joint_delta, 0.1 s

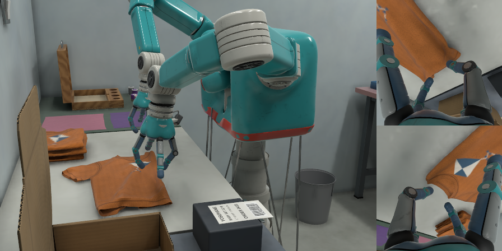R joints 128 26 -119 118 102 -41 103, 351 -44 94, 13 0 -99, 99 1 13, 35, tips 0 -24 123, 96 0 109, 0 24 123, -92 0 112. L joints 95 76 -99 134 -99 66 -101, 372 264 97, 15 0 -99, -99 0 -15, 40, tips 0 27 124, 96 0 108, 0 -27 123, -95 0 110. Torso joints 387. Base. Camera 522 1218 484, -23 -93 -28, -97 24 0

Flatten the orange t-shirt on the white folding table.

R483506506471519486460499t500500500i500500500m500500500r497500497 L499491503460526501462501t500500500i500500500m500499500r499500499
